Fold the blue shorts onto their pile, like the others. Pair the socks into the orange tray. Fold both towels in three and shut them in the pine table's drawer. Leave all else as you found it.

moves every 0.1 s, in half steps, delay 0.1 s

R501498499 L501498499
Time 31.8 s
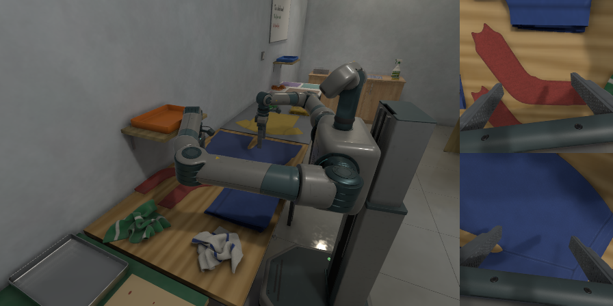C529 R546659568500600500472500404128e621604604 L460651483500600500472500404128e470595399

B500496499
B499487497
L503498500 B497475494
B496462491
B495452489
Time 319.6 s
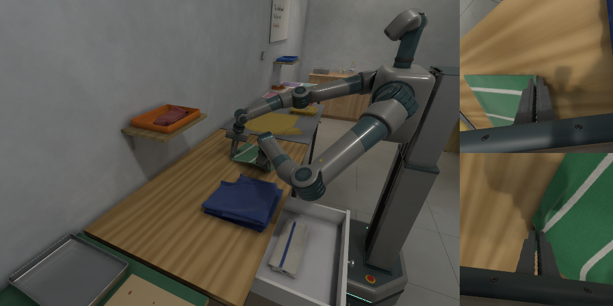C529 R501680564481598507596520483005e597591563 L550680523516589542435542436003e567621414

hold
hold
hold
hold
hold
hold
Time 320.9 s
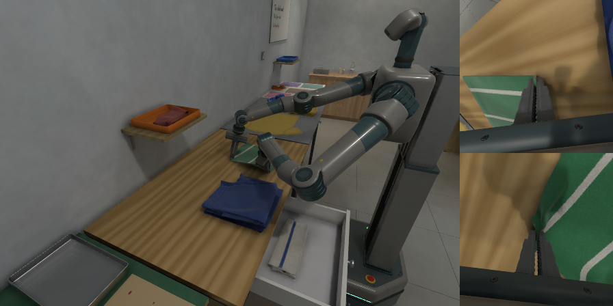C529 R501681564480598507596521483005e597594558 L550680523515589542435542436003e567621414

R508496503500500500540e496492525 L503498500500500500523
R508494503e495488534
R508494503
hold
hold
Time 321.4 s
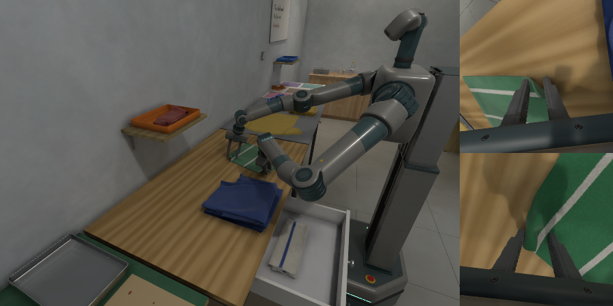C529 R501681564481598507596520483045e597592562 L550680523516589542435542436026e567621413

R508492500 L501498499
R510488502e498482534 L498496494
R517482504500498500500 L491496487499500501503
R528466510499496499503 L474494464494500505500
R539450514498490494500 L459490448490500509500
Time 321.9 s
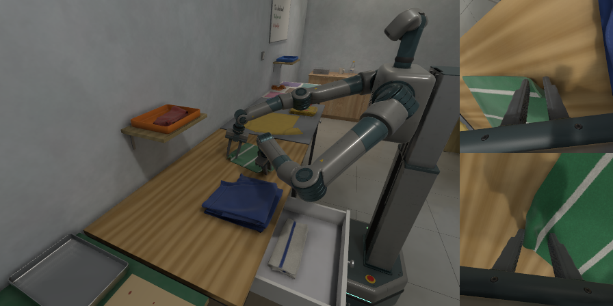C529 R501679564480598508596521483046e596586572 L549680521515589542435541436029e567620412

R551436519498480491500 L460478452487506512500
R564430521501468489497 L473464470484512512504
R569434524502460490500 L488456489485520510500
R569442524502456490500 L496454498487524509500
R565454522502456490500 L499458499491526508500
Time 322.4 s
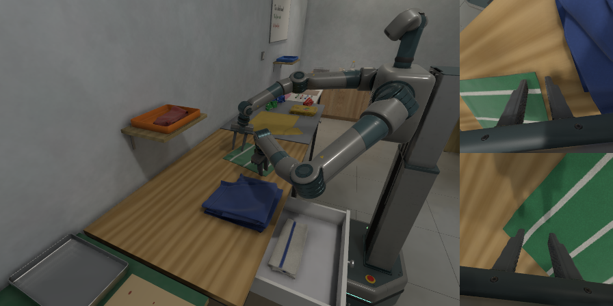C529 R512667568484599505599516501045e598568594 L542674514511594533428530438033e563614412

R563464516503454492500 L499464499493526507500
R560476513503454492500 L501476499493526507500
R559484512503454495497 L501486501493524507500
R559492509503454495500 L503492503494524508500
R558496508504454496500 L501496501494526508500
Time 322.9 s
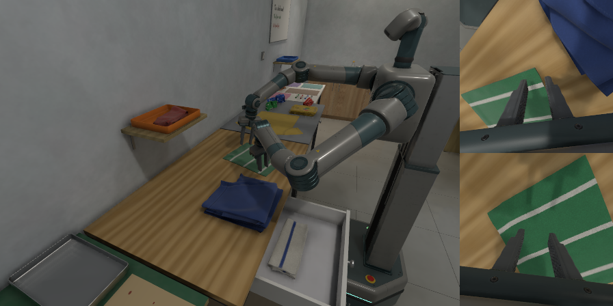C529 R525662571488599503593510537042e603560606 L542669514511596525415522452033e559611416

R558498508504454496500 L504498502495526507500
R558498508504456496500 L503498500495526507503
R558498508504456496500e517486531 L504498502495526507500
R556498506504456496500e517484528 L503498503497526508500
R556498506503454497500 L503498503497526508500
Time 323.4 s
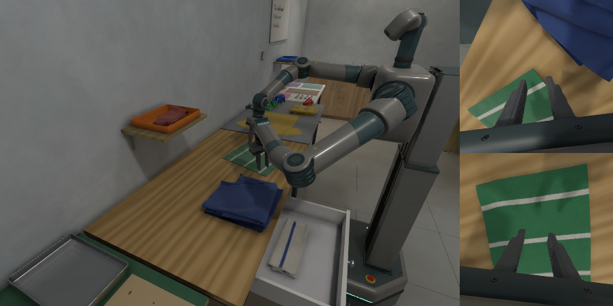C529 R536662572489599503578506562042e607555613 L542669514511597520407517467036e558610419

R555500505503454497500 L503496503497524508500
R555500505504454499500 L504496504497526508500
R555500505504456499497 L504498504497526508500
R555500505504454499497 L505498503497526508500
R554500503504454499500 L505498503498526507500
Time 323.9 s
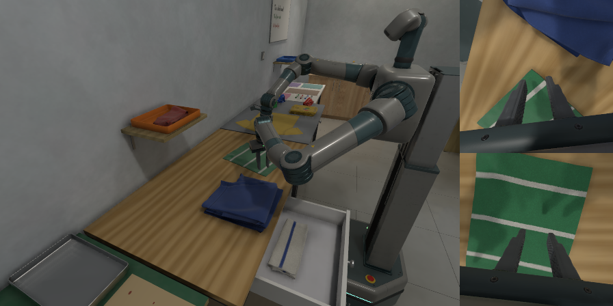C529 R547662573489599503553503584039e611552620 L542669515508598516402511484036e556609421

R554500503504454499500 L505498506500526508500
R552500502503456500500 L505498506500526508500
R551502503503456500500 L505498506500526508500
R551502500503456500500e516492521 L505498506498526507500
R551504500503454500500e516492521 L505498506500526506500
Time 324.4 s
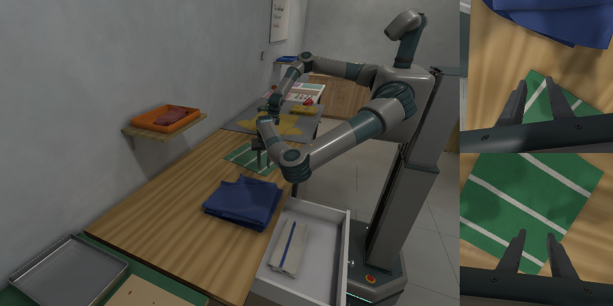C529 R557662574488599502523501597039e616550625 L543669516506599514400505503036e556609423

R550504499503454500500e513490515 L507498507500526506500
R550504499503454500500e516498521 L507498507500526506500
R548504497501456501500e516500521 L508498509500528506500
R548504497501456501500e516500521 L508496509501528504500
R547506496501454501500e512496513 L508498509501528504500
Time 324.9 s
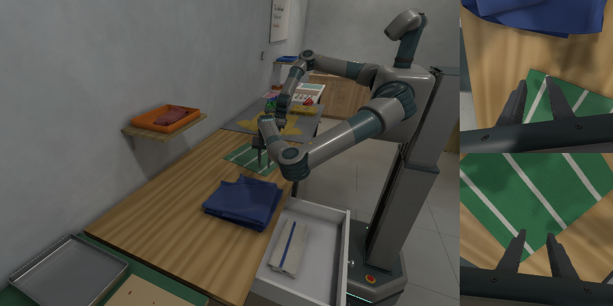C529 R568664573487599500487499599039e619549629 L544669517504599513403501525036e555608425

R547508496501454501500e512500513 L508498509501526504500
R546508494501454501500e516512521 L508498509501526504500
R544508493501454501500e517520525 L509498510501528504500
R544508493501454501500 L511498512501528504503
R543508491501456501500e517524525 L511498512503528503500
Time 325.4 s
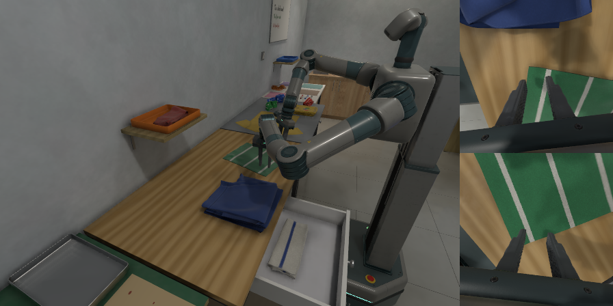C529 R577666572487599497455497589039e622550634 L546669519504599513410498543039e554607426

R543512488500456500500e518534527 L512498511501528501500
R542514487500456500500 L512498511501528501500
R539512487500456500500 L511498512501528501500
R535510488500462500500 L509498510501524501500
R526508490500470500500 L508498509500518500500
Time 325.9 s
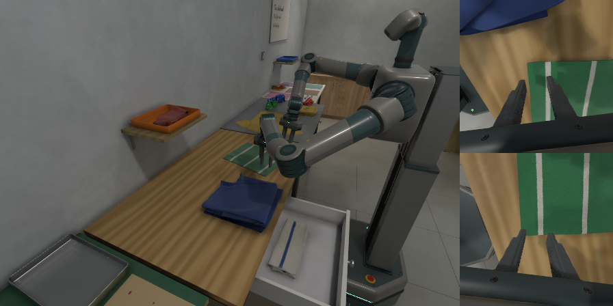C529 R585668569488599493429497571039e625554637 L547669522506599513420496560039e553607428

R516506494500482500500
L503498503500506500500
R504500499 L503498500
hold
hold
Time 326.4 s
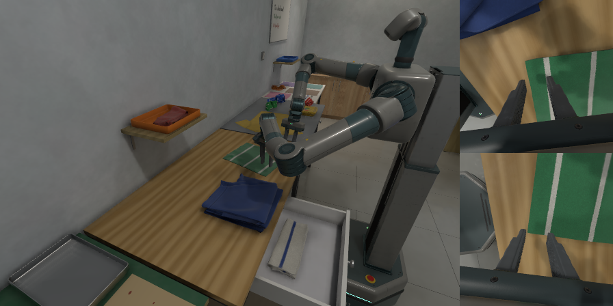C529 R587669568489599492424497565039e625555637 L548669522507599513424497564039e553607429

hold
R498508494500498500500 L499508496500498500500
R492522488500498503500 L496522490501496501500
R490544482 L495544486
R491560484 L495560486
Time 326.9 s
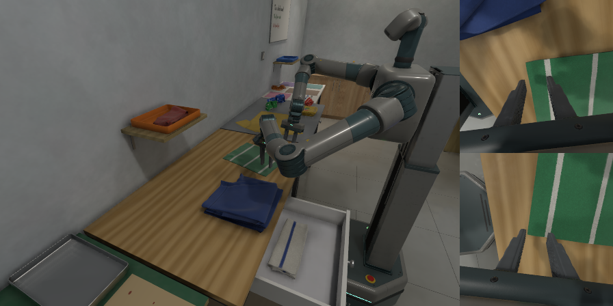C529 R585674566488599492423496564039e623558636 L547674521506599514422496563039e554608427

R495562488e486562491 L499562490
R499552496e499564499 L499550496
R500530500e507548507 L501530499
Re505530506 Le501502504
L503504500
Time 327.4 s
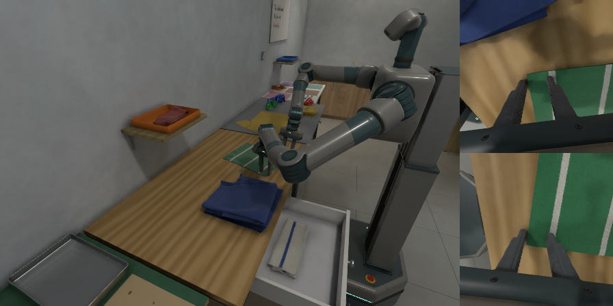C529 R585682565488599492423496564039e623569635 L547682520506599514422496563039e556612426

R500498500501498501500
hold
hold
R503500500500500500500
R503502500 L503500500
R503504500 L503502500
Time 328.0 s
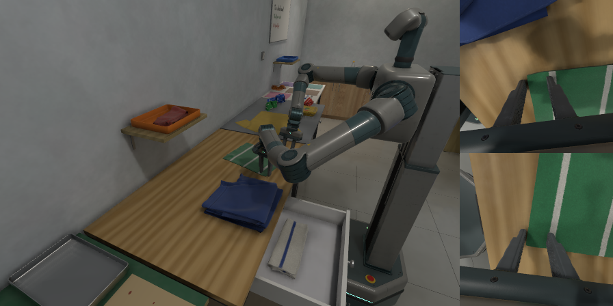C529 R584682565488599492423495564039e623569635 L547682520506599514422496563039e556612426

R503506500 L503502500499498501500
R503506500
R503506500 L503502500
R503506500 L503502500500500500500
R503506500
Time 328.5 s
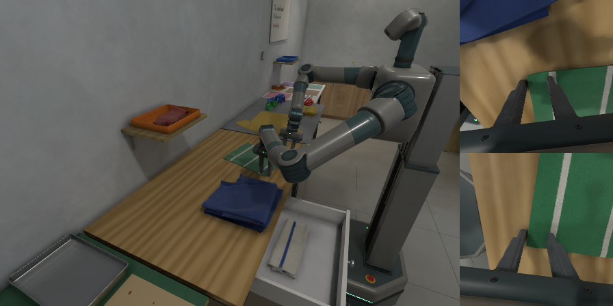C529 R584683565487599492423495564039e623570635 L547683520505599513422496562039e556612427

L501502499
hold
hold
R501506501499500499490 L501502501500500500492
R500504503499500499490 L500502503
R500504503499500499492 L500502503499500499491
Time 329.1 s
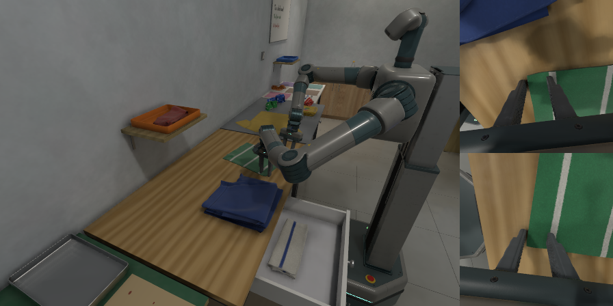C529 R584683566487599492423495564030e622570635 L547683520505599514422495563031e556612427

R498504504 L497502503
R500504503500500500493 L497502503499500499490
R498504504 L496504504
R498504504500500500494 L497504503500500500496
R497506505 L496504504
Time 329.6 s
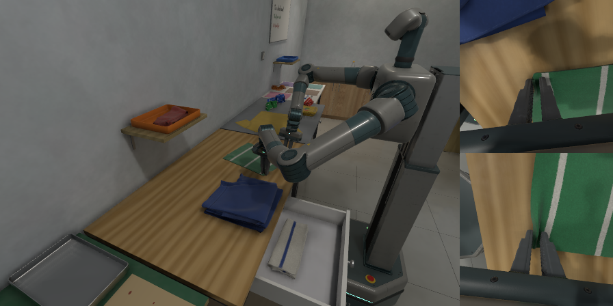C529 R583683566487599492423495564009e623570635 L546683521505599513422496563009e556612428

R497504505499500499495 L497502503500500500495
R497504505499500499495 L496502504
L497504503
L497504503
hold
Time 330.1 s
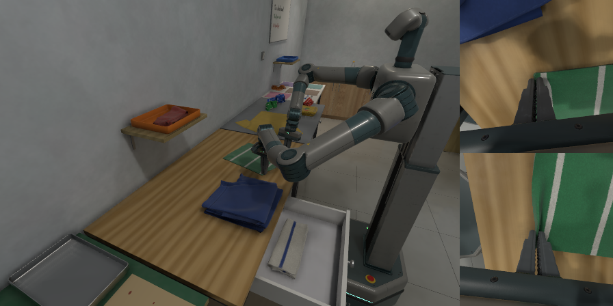C529 R583683567488599492423496563005e623570636 L545683521505599513422496563003e556612428

L500502500500500500490
L500502500
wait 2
R501502499503498503500 L506500495501496504500
R503498495505496506500 L514498485501492507500
R511494488507492507500 L526494475504490510500
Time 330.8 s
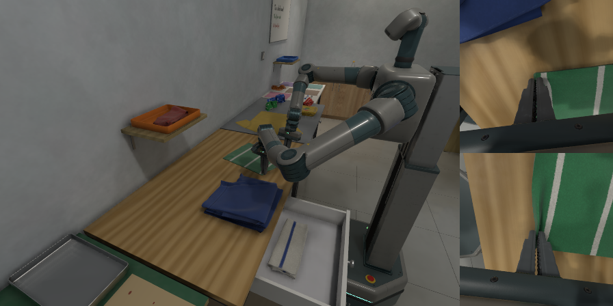C529 R583683567487599493422494563005e622569635 L546683521504599514421494561003e556612427

R517490480508490509500 L533490465504488513500
R526486475508490509500 L542486460504488513500
R531484472507492507500 L546484459504488510500
R536484471505496506500 L549484462
R538486471 L549486465500496503500
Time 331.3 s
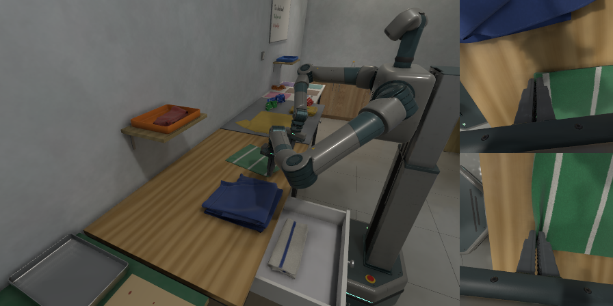C529 R588680561481598497419486558005e620570633 L555680512494598517417486554003e560612417

R537490475e489500488 L541488471
R534492481 L535492479
R522494489 L522496489
hold
L504498499
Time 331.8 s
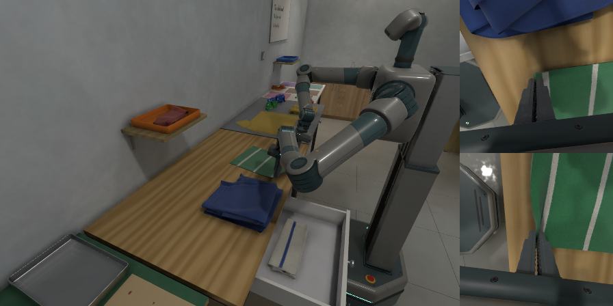C529 R593679558481598498420486558005e619570631 L560679509494599516417486554003e561612413

hold
R503500500
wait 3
R503500500
hold
hold
R500490503499500496500 L498488504497502497500
R497478508498500491500 L491476511493504495500
R489460515495502486500 L480462520488506489500
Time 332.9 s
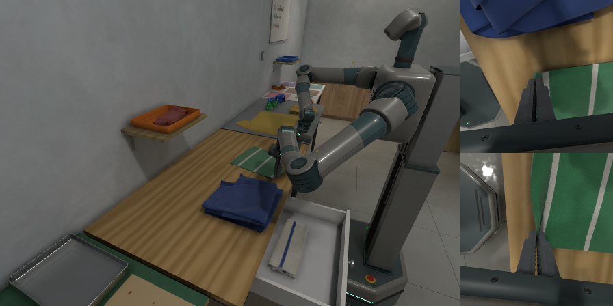C529 R592678558483599497419488558005e619569631 L559678509496599515418488555003e560611414

R483452520490502480500 L473452527482508486500
R474450525486500475500 L465450533480506480500
R469454528482498471500 L461454535477506475500
R460460530478496469500 L457462536476504470500
R454466533476496467500 L454468536476504467500
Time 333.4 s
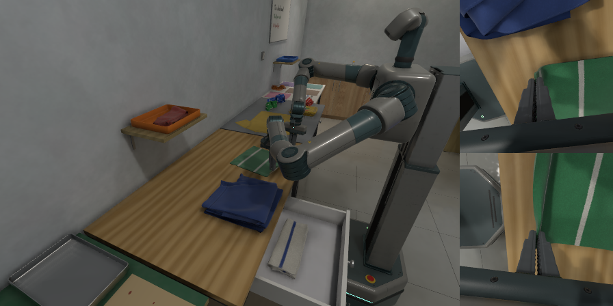C529 R588670563499599489419505558005e623560635 L553670515509600503420505559003e552606430

R450474534474496467500 L453476537476502467500
R450484537475496469500 L453484537476502467500e472468616
R450496537476496470500 L451496538478502472500e475462619
R450508537479496473500 L450506540480504475500e480456622
R450518537482496476500 L448516538483502478500e488464628
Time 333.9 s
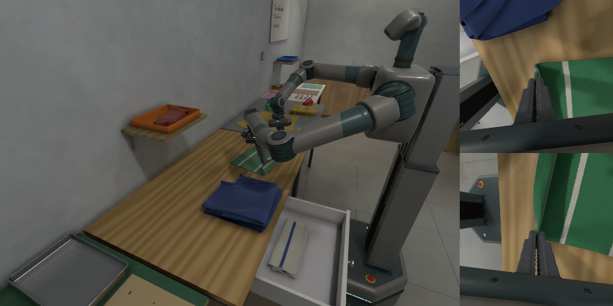C529 R577666570521594472422533553005e623568636 L542666523532594485426534557003e547600454

R451528535483496478500 L447526537484502479500e502478635
R456540531486496481500 L453538531484502482500
R462548526487498482500 L460548527487502485500
R473548521491498487500 L472546520491502490500
R484540515495500491500 L484540512493502493500
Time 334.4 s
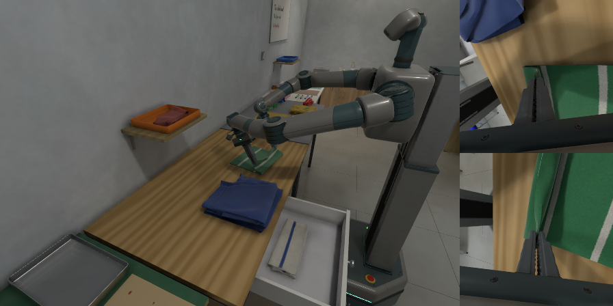C529 R566675578537585461428552545005e617583626 L531675531546585474434552553003e550598480

R493524507 L493524504
L500512500497500500500
hold
hold
hold
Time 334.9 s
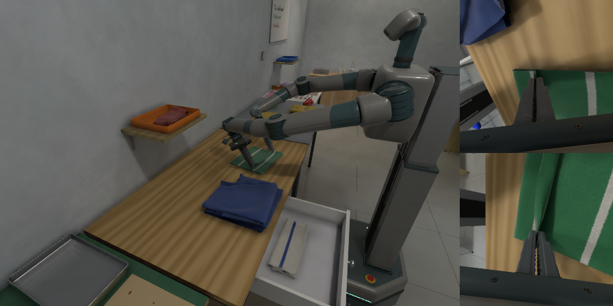C529 R565678579538584461429554545005e615586623 L530678532547584473434554553003e552599487

hold
hold
hold
R501496499 L504498496
hold
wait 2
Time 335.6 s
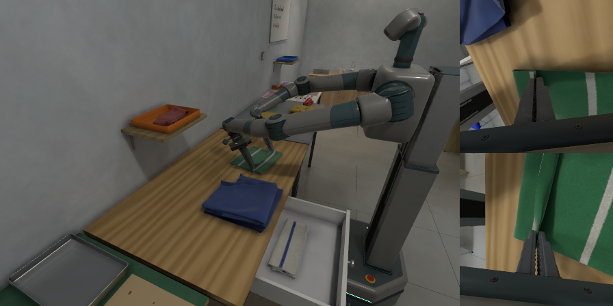C529 R565678579538584461429554545005e615586623 L530678531547584473434554553003e552600486

R501496499499500499521 L503496497500500500523
L501494499
R501496499
hold
L504496499
R501498501 L503498500
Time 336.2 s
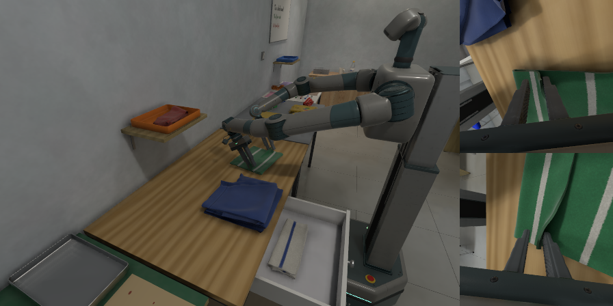C529 R565678579539583460429554545026e615586623 L530678532547584473434554553026e552599487

R494498505504500504500 L496500504505500503500
R484500512508500509504 L485500510511500509504
R470502521513502518500 L472502520517498517500
R460500530517504525500 L462500529523498523500
R456496534521504530500 L456496531524496527500
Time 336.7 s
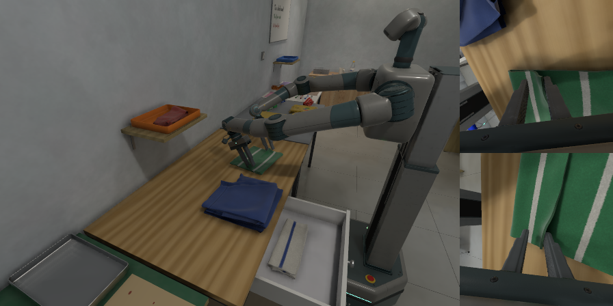C529 R561678581534587464426548547030e615583624 L527678534543588478431547556030e551599483

R454488536524504533500 L456488534524496530500
R454474533524504533500e506444519 L456472531525496531500
R457464533524504533500 L454462533525496531500
R450466537522504531503 L450464537525496531503e485476462
R444476539521504530506 L444476542521496530506
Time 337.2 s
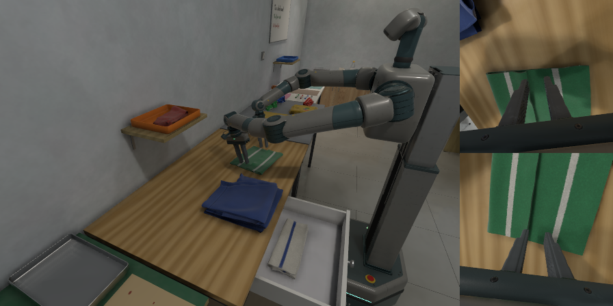C529 R552674589512597479420522556030e617572629 L517674541523597495423521560030e547595472

R436490546518504527500 L439490546518496527500
R436496546516504524500 L438496547517496522500
R445498541513502518500 L445496541513498518500
R460498530508502512500 L457496530509498513500
R476496518 L476496518
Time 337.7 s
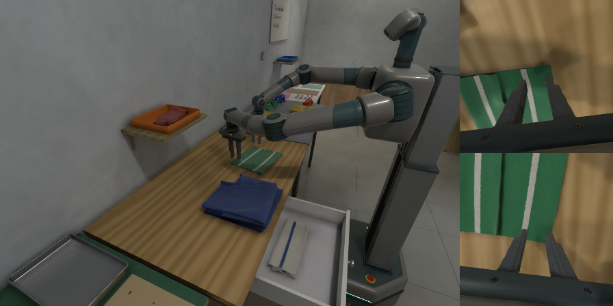C529 R538673598495599491419501559036e616569628 L504673551506599508420500559036e547594475

R491496508503500503503 L491498508503500503503
hold
R500498500501500501500 L501498499
hold
hold
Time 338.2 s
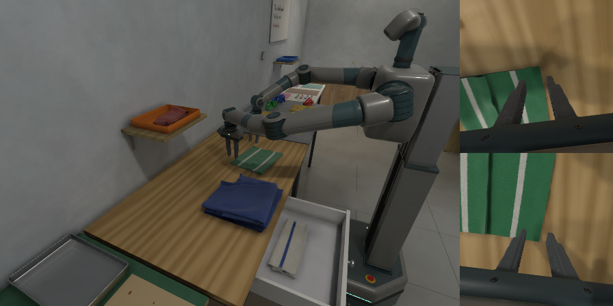C529 R537673599493599492419499559039e616569627 L502673552505599509420499559039e547594476

R503498500
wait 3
R504506499499500499500 L503506497
R504518499 L503516497499500499500
R506532498496500496500 L503532497498500494500
R506542498496500496500 L504542499496500493500
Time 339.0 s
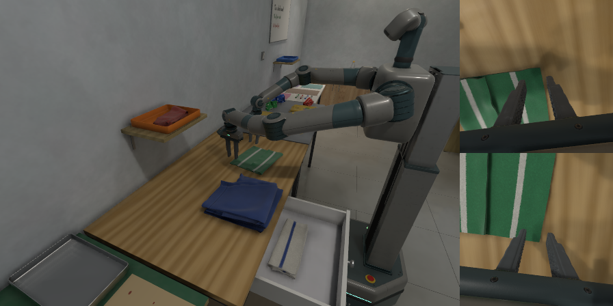C529 R537675599494599492419500559039e616572627 L502675552506599509420500559039e548595477

R506542498495500494500 L504542496496500493500
R506534498 L506534498498500494500
R504518499 L504518496
hold
hold
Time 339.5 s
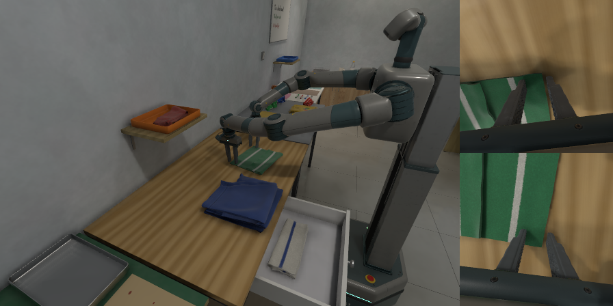C529 R538682599497599489419504559039e615577625 L503682552511599507420504559039e550598483

hold
hold
L501498499
hold
hold
L501496499
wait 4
R501502499 L503500500
R501504499 L504502499
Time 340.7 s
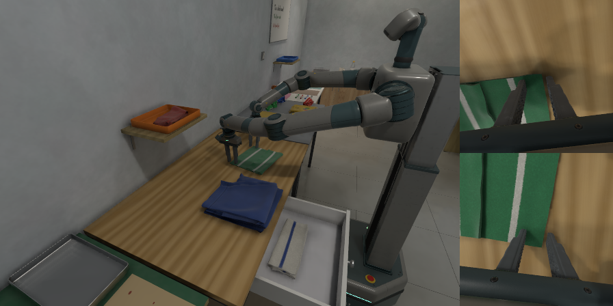C529 R538682599497599489419504559039e615577625 L502682552510599507420504559039e550598483

R503508497 L504504499
R504508499 L503504497
R504508499 L503504497
R503508500
R503508500
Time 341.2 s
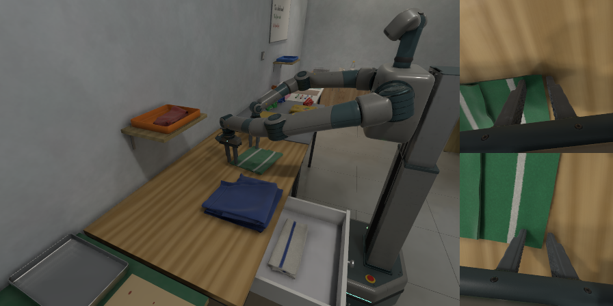C529 R538683599497599489419504559038e615579625 L502683552510599507420504559039e551598484

R503508500
hold
R503508500500500500500 L503502500
hold
hold
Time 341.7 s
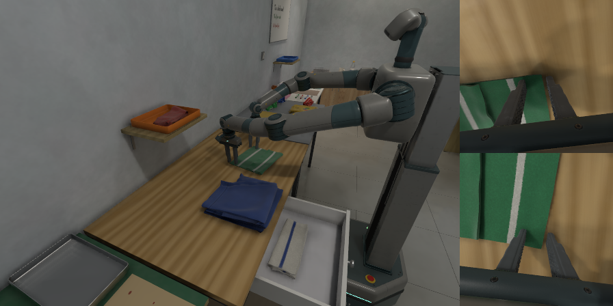C529 R538683599497599489419505559039e614579624 L502683552510599507420504559039e551598484

hold
R504506499500500500492 L504502499500500500492
R506506498 L506502498
R507506496501500501484 L507502496500500500486
R509506495 L509502495
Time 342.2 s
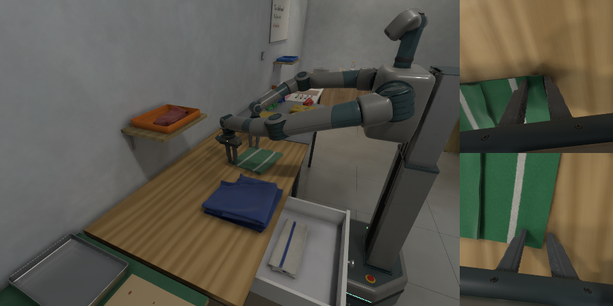C529 R538683599498599489419505559038e614579624 L502683551510599507420504559023e551598484

R510506494501500501477 L509504495501500501490
R509506498 L510504494501500501490
R509506498500500500492 L507504493500500500496
R510506496500500500493 L509504492
R510506496500500500495 L507506493500500500495
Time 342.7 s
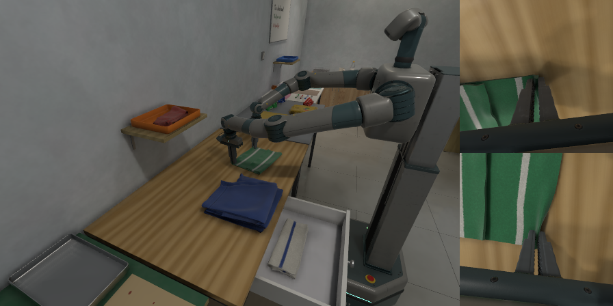C529 R539683598497599489419504559007e615578625 L504683551510599507420504559005e550599481

R512506495 L509506492
hold
R507506496 L507504493
hold
L504506496
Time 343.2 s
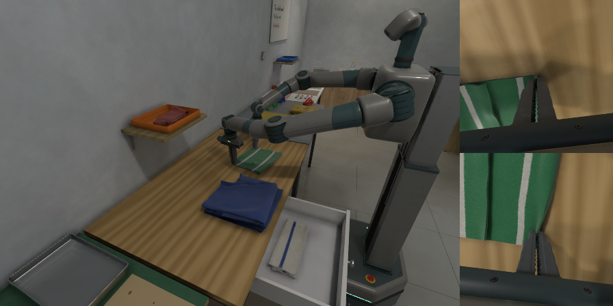C529 R540683598497599489419504559004e615578626 L504683550510599507420503559005e550599479

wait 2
R506492498 L504492496
R509476495503500500500 L509476495500500503500
R512452492505500503500 L513454491501500507500
R519430488509500508500 L521434487502500511500
R529424482512502513500 L531426481506498516500
